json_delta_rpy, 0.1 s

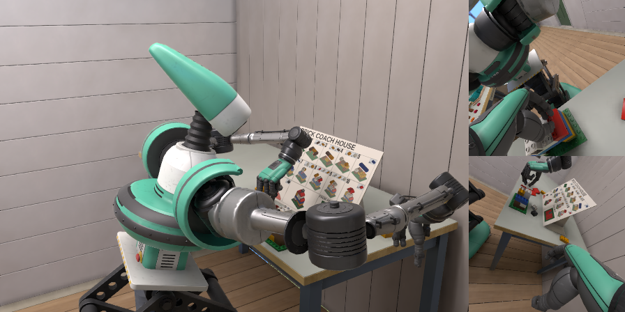R 523 -309 892, 0 1 -100, 27 96 0, 77, tips 15 1 124, 24 93 125, 6 92 125, -10 40 66, -22 39 59. L 370 147 872, 0 0 -100, 99 12 0, 8, tips 15 -35 124, 24 -58 125, 6 -59 125, -10 -40 66, -22 -39 59. Base. Camera -194 -1045 1426, 34 89 -30, 93 -36 -1

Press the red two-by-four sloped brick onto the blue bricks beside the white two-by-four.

{"left": {"position": {"x": -0.8, "y": 0.1, "z": -2.7}, "grip": 0.11}}
